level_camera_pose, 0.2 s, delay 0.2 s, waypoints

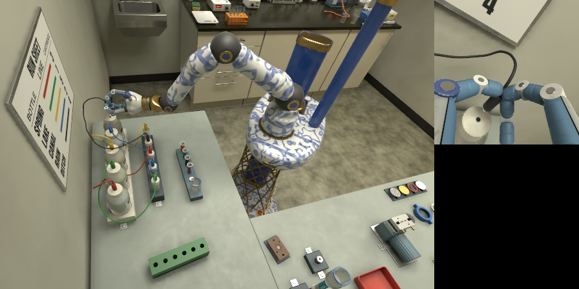R -361 670 763, -99 10 -3, -4 -5 100, 2, tips 0 -14 132, 1 1 132, -10 6 131. Base. Camera 1706, 10 74 66, 99 -13 0
R410667441401510497496495600002t500500500i500500500m500500500 B500500500

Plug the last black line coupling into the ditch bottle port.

R410672441401510498496488599000t500507496i491494492m507496495
